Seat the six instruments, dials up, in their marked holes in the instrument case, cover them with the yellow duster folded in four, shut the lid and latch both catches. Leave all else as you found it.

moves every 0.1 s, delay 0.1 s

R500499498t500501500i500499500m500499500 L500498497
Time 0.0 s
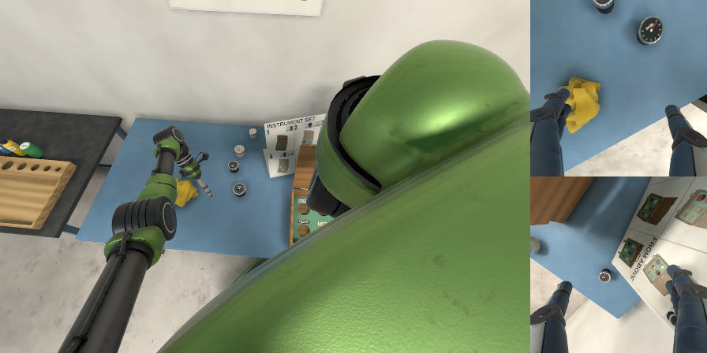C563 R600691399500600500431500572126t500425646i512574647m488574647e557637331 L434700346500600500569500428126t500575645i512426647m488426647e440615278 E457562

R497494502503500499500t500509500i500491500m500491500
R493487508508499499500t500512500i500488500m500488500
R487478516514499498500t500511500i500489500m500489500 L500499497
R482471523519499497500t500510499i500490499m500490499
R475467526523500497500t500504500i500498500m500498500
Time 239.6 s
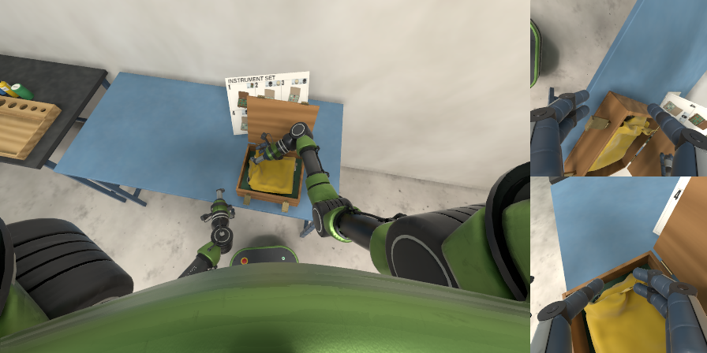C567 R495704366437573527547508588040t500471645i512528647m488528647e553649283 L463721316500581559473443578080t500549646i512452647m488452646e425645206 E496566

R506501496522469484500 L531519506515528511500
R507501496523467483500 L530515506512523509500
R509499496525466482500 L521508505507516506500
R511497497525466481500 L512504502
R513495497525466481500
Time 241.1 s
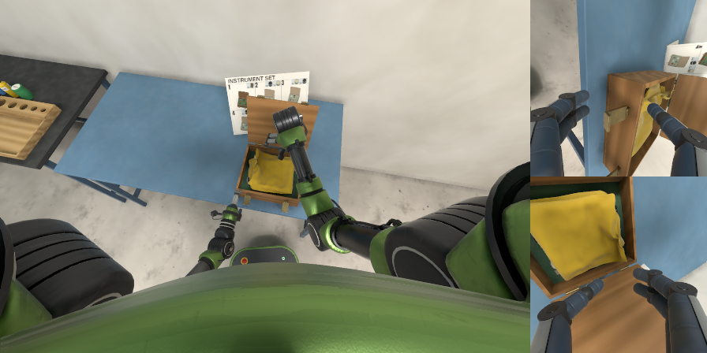C567 R516685366463588529411457517040t500471645i512528647m488528647e550651274 L474729318514568572513427567080t500549646i512452647m488452646e430648210 E496566

R534441513511461477500
R533443517509460478500
R532447521508460477500
R531452526507460477500
R529460531506460477500
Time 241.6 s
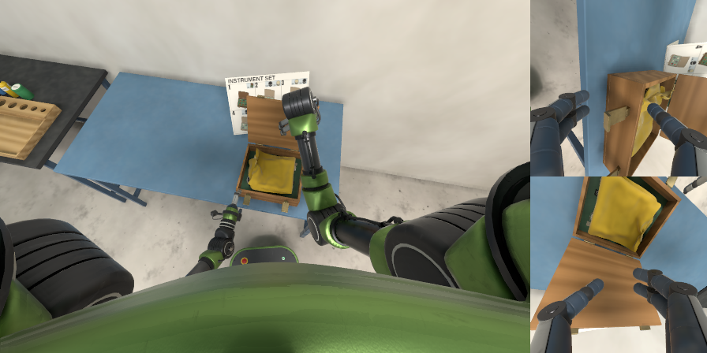C567 R531660373477594526412491454040t500471645i512528647m488528647e550650281 L474729318514568572513427567080t500549646i512452647m488452646e430648210 E496566

R525469537506460477500
R522479543506460476500
R518491550506460475500
R515501552506463476500
R511508548506469479500 L500500499
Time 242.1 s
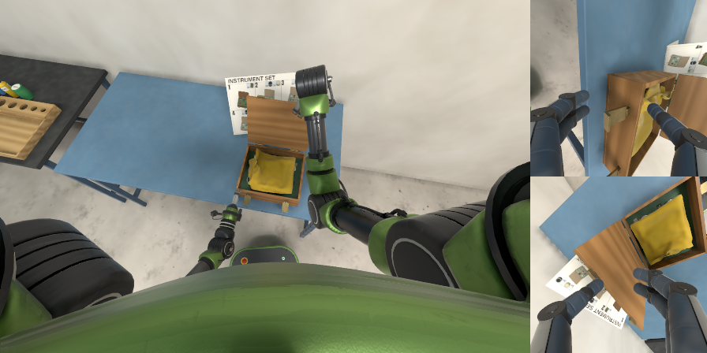C567 R541650388494597524448518417040t500471645i512528647m488528647e550646289 L474729318514568572513427567080t500549646i512452647m488452646e430648210 E496566

R507510538505476484500
R504508523504485490500
hold
R500502502
hold
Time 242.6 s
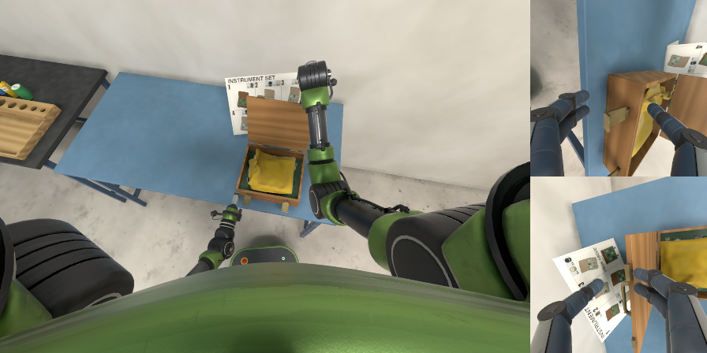C567 R544653403506595530482531407040t500471645i512528647m488528647e551644293 L474729318514568572513427567080t500549646i512452647m488452646e430648210 E496566

hold
R500500499
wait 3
L501499499
R501499498
hold
hold
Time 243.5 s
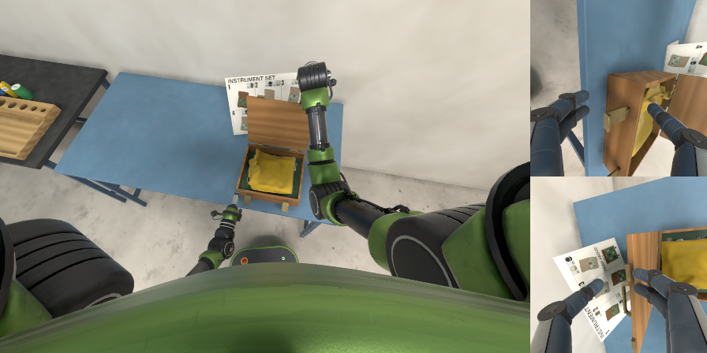C567 R544653403506595530482531407040t500471645i512528647m488528647e551644293 L474729318514568572513427567080t500549646i512452647m488452646e430648210 E496566

hold
R500508497
R500518495
R500530492
R500536489
R498534483501500500500
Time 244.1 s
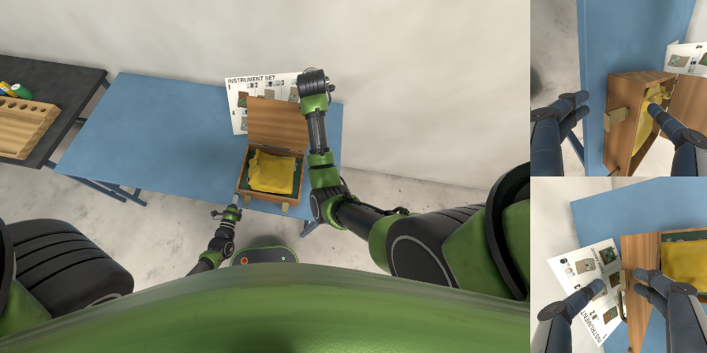C567 R544661401506595530482531407040t500471645i512528647m488528647e552646289 L474729318514568572513427567080t500549646i512452647m488452646e430648210 E496566

R497526477503500500500
R495513469505500499500
R493503462507500499500
R491498453509500498500
R490498447511500498500t500501500
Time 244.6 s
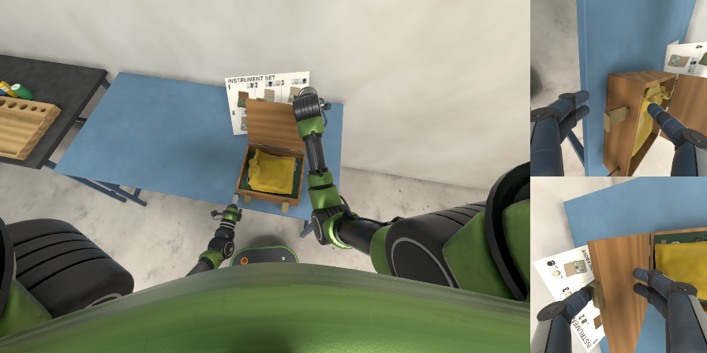C567 R542667389507593537482538409041t500470645i512528647m488528647e553652273 L474729318514568572513427567080t500549646i512452647m488452646e430648210 E496566

R489501441513500497500
R489505437514500497500
R488511434514499497500
R488517433514499497500
R488524434512499498500
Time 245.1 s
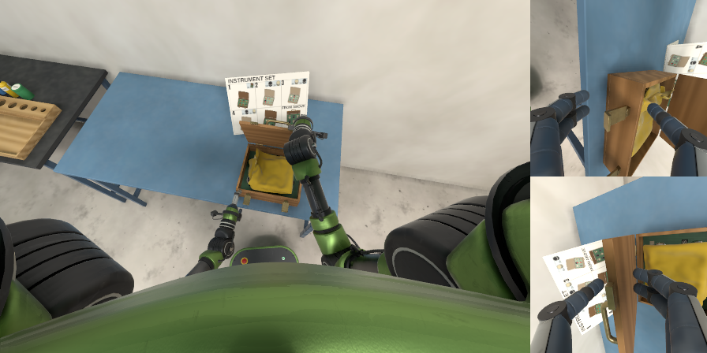C567 R537669367510584552484553417040t500471645i512528647m488528647e559655249 L474729318514568572513427567080t500549646i512452647m488452646e430648211 E496566

R489530437511500498500
R489537442509500498500
R490544447509500498500 L501500500
R491551453508500499500
R492555459508500499500i500498499m500498499
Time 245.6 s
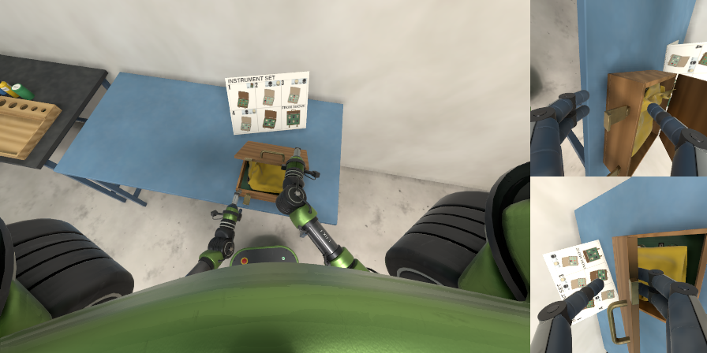C567 R532686341513575565486566427041t500471645i512529647m488529647e579650227 L474729319514568572513427567080t500549646i512452647m488452646e430648211 E496566

R494558466507500499500i500497499
R495557472506500499500m500497499
R496554478504499499500
R497549484i500497500m500497500
R498542489501500500500m500496500
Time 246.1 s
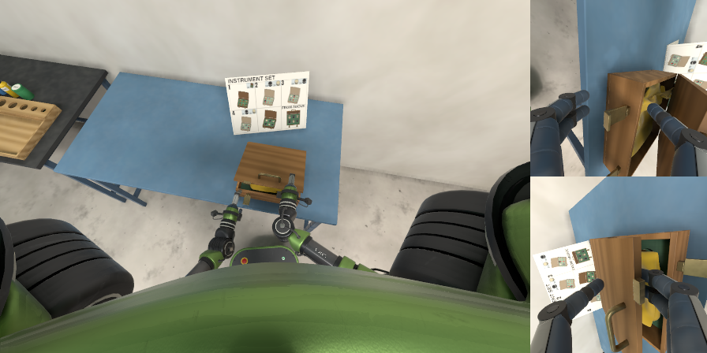C567 R530709329514569571488573432041t500471645i512529647m488529646e585650231 L474729319514568572513427567080t500549646i512452647m488452646e430648211 E496566

R499534492501500500500i500496500
R499525493
R499517492
R498509490i500497499
R498504488
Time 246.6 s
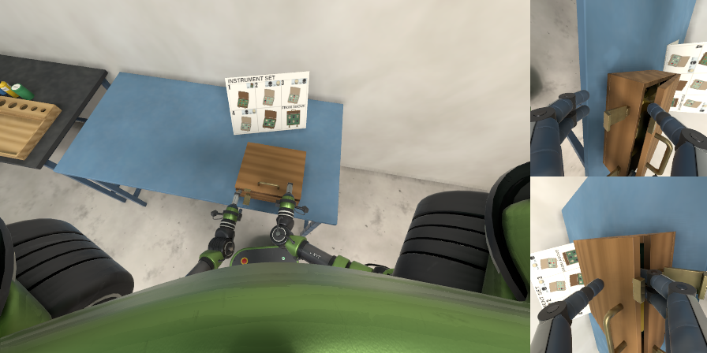C567 R530719326514568572488573433039t500471645i512527647m488527647e583651235 L474729319514568572513427567080t500549646i512452647m488452646e430648211 E496566

R498503488m500498499
R498503488i500498499
R498503486
R497502484i500498499
R497500483
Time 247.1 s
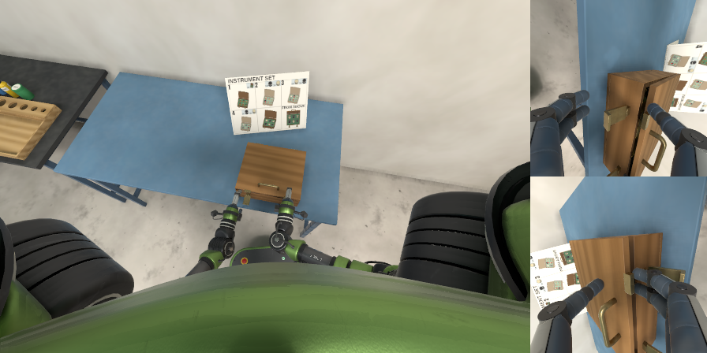C567 R529721321514568572488573433039t500471645i512527646m488527646e585651237 L474729319514568572513427567080t500549646i512452647m488452646e430648211 E496566

R497498483
R498499487i500501500m500501500
Ri500502501
Rm500502501
hold
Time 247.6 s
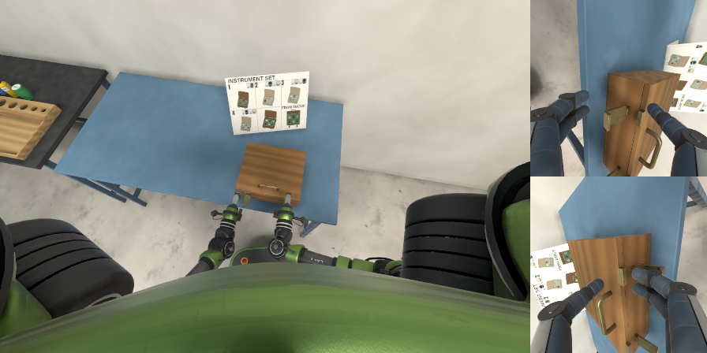C567 R528720316514568572488573433040t500471645i512528647m488528647e587650240 L474729319514568572513427567080t500549646i512452647m488452646e430648211 E496566

hold
hold
hold
R499500501
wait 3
R499500494t500496500i500504500m500504500 L503500499
R498501487t500487500i500513500m500513500 L506500499
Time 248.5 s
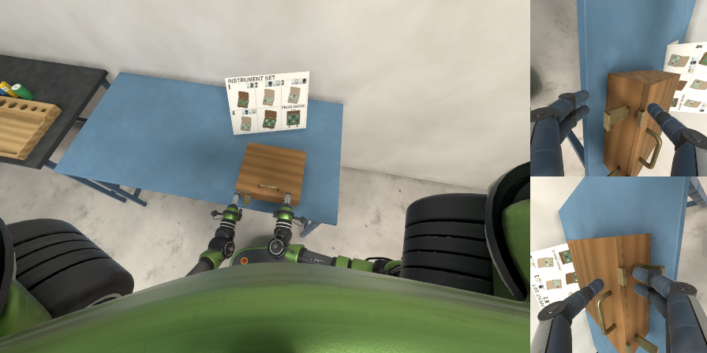C567 R528720316514568572488573433041t500471645i512528647m488528647e587650240 L475729319514568572513427567080t500549646i512452647m488452646e430648211 E496566

R496503479t500480500i500520500m500520500 L510499499
R496506475 L513499500
R497510480 L515499500
R498513489 L515500500
R499515498 L513500499
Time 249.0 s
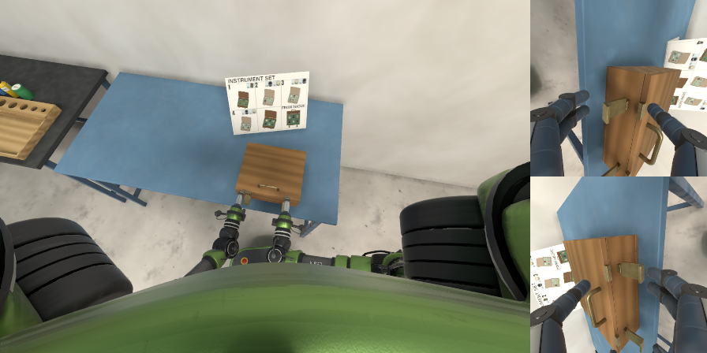C567 R526723309514568572488573433079t500451645i512547647m488548647e587651245 L480729318514568572513427567080t500549646i512452647m488452646e427649216 E496566

R500516502 L510500499
R501514504 L507500499
R501510503
R501506502
hold
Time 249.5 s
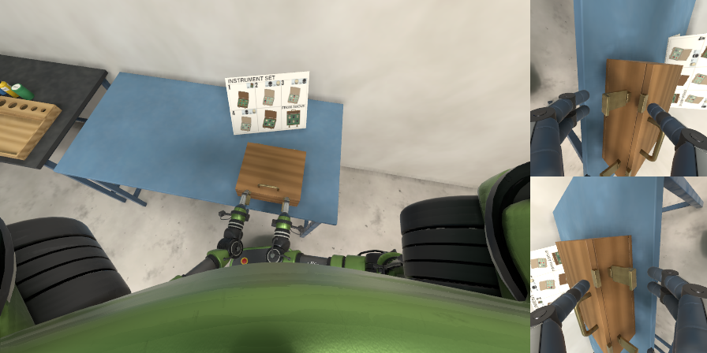C567 R527728310514568572488573433080t500451645i512548647m488548647e585652245 L482729318514568572513427567080t500549646i512452647m488452646e426649218 E496566

R500502500
R500501500
hold
hold
R501500505 L501499505
R502499511 L503499511
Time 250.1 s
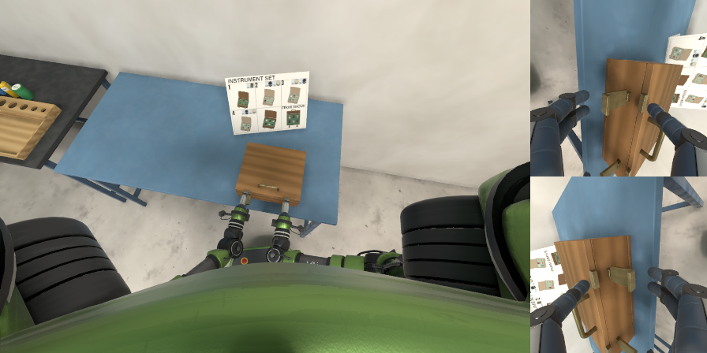C567 R527729310514568572488573433080t500451645i512548647m488548647e584652245 L482729318514568572513427567080t500549646i512452647m488452646e426649218 E496566

R504498518 L504498517
R505496520 L504496520
R503490514 L502491513
R501484505 L501484506
R500479501 L500479501
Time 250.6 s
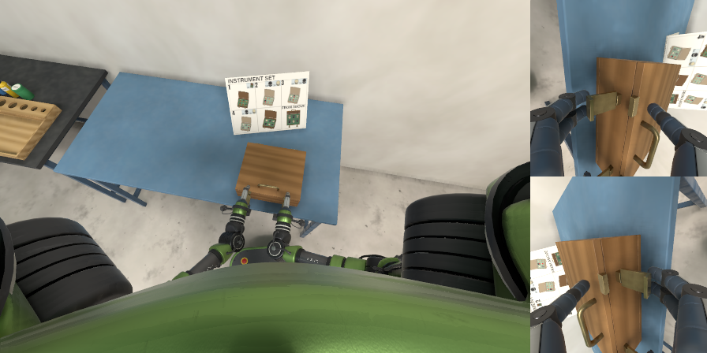C567 R528727316514568572488573433082t500451645i512549647m488549647e584651241 L484728324514568572513427567081t500549646i512451647m488451646e430650218 E496566

R500477501 L501476501i500502500
R501477505i500497500m500498500 L501477505
R502479508m500497500 L502479508i500503500m500503500
R502482510 L502482511
R502485511i500496500 L502485511
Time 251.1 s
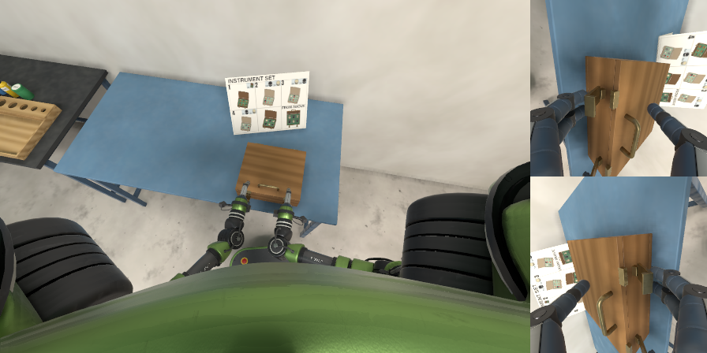C567 R528719318514568572488573433082t500451645i512550647m488550647e588650238 L484719326514568572513427567082t500549646i512450647m488450646e429649216 E496566

R502489511m500496499 L502489511i500504500m500504501
R502492510i500496500 L502492510
R502495509i500496500 L502495510i500504499m500504500
R502496508m500497500 L502496509m500504500
R501498507 L502497507i500504500m500504500
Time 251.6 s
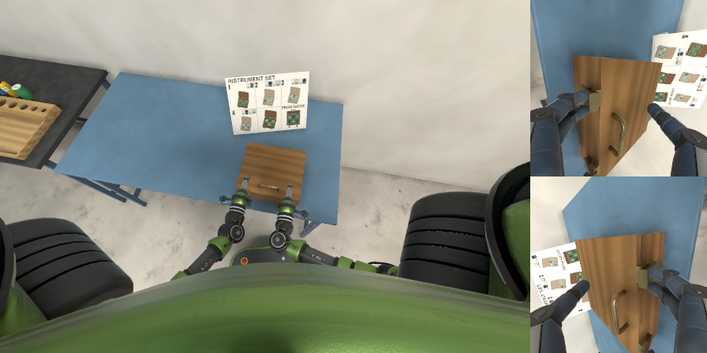C567 R529715322514568572488573433081t500451645i512549646m488548646e587650236 L485715330514568572513427567081t500549646i512451647m488451647e431650216 E496566

R501499506 L501498505i500503500
Lm500504500
Ri500496500m500497501
hold
Li500503501
Ri500496501m500496501
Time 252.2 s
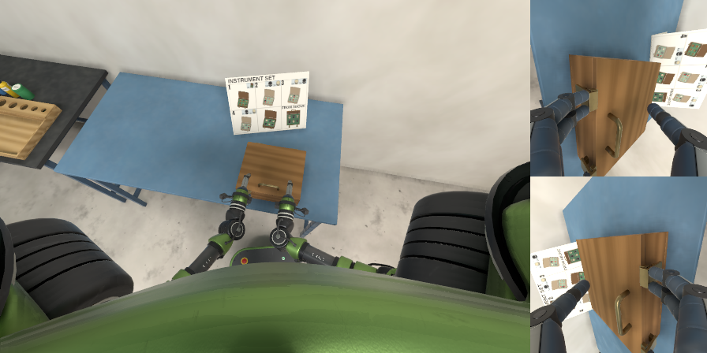C567 R529714324514568572488573433081t500451645i512549646m488549647e586650235 L485714332514568572513427567080t500549646i512452646m488452647e432650217 E496566

hold
R500500496i500495501 L500500497
R498500486 L498500488
R497498474500500500500m500496500 L495499477500499500500
R499494462498500500500i500500499m500500499 L491496466498498499500i500500499m500499500
R507484459495500501500i500503499m500502499 L487487464495496498500i500498500m500498500
R519471464491500502500 L482474469491493496500m500497500
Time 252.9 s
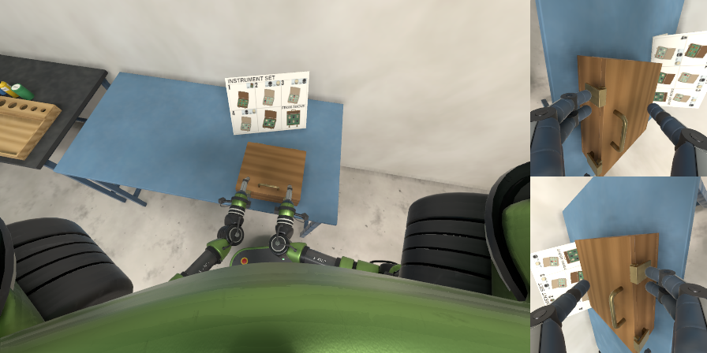C567 R528714317513569572488573433077t500451645i512544647m488545647e590649238 L484714326514568572512427567077t500549646i512455647m488455647e427648214 E496566

R531460472487500502500i500503500m500502500 L478462479486490495500i500498500
R538453480484500503500 L477453489483488494500
R537454485485500503500 L480452495483489494500
R532461489488500502500 L483458498485490494500
R523472493492500501500 L488470498489493495500
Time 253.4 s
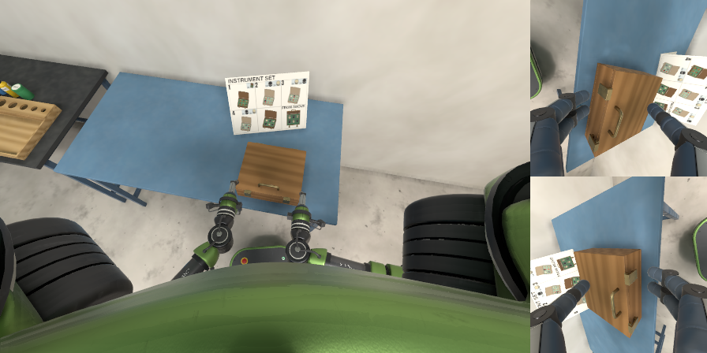C567 R541698305511582557485558420080t500451645i512548647m488548646e611637231 L474698318510581558495442581080t500549646i512452647m488452647e421642202 E496566

R513483496 L493483499
hold
R501497500499500500500
hold
R500500500
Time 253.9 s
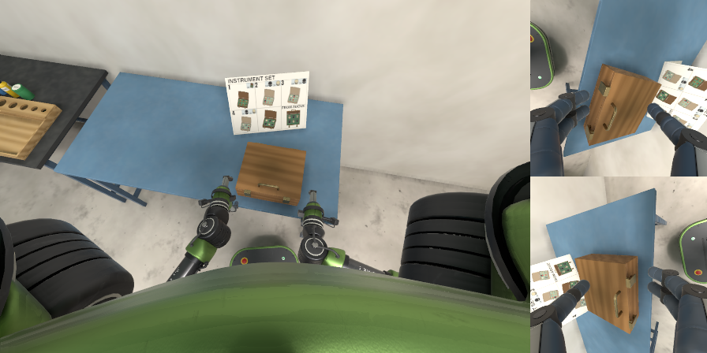C567 R546692304510585552485553417080t500451645i512548647m488548647e614634226 L472692317510585552490449585080t500549646i512452647m488452647e423642201 E496566

hold
hold
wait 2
L499500500
L499500501
hold
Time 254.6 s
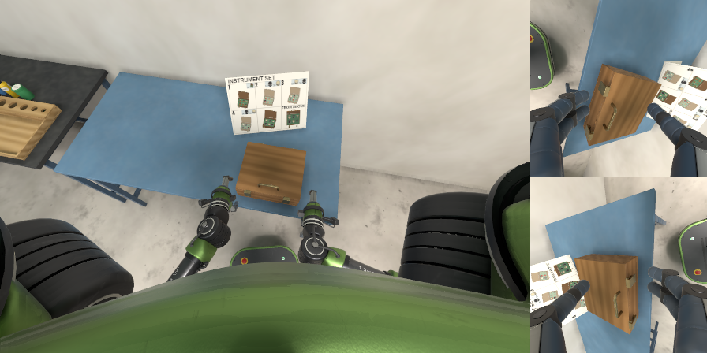C567 R546692304510585552485553417080t500451645i512548647m488548647e614634226 L472692317510585552489449585080t500549646i512452647m488452647e423642201 E496566

hold
hold
hold
hold
hold
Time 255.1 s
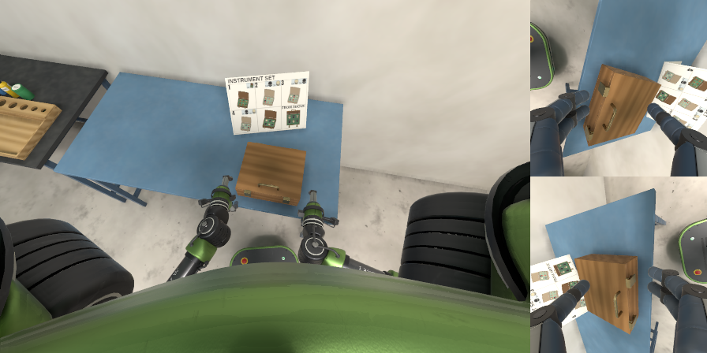C567 R546692304510585552485553417080t500451645i512548647m488548647e614634226 L472692318510585552489449585080t500549646i512452647m488452647e423642201 E496566

hold
hold
hold
hold
hold
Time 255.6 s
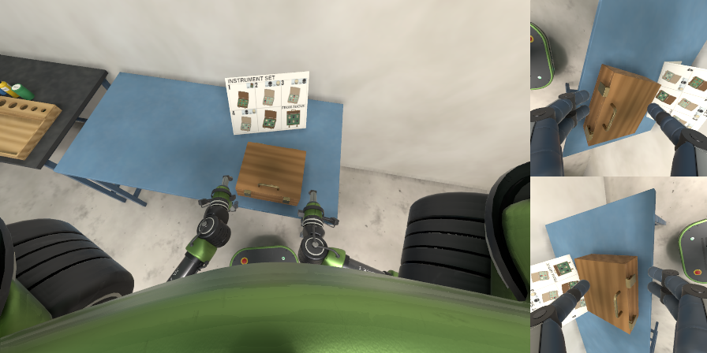C567 R546692304510585552485553417080t500451645i512548647m488548646e614634226 L472692318510585552489449585080t500549646i512452647m488452647e423642201 E496566

done
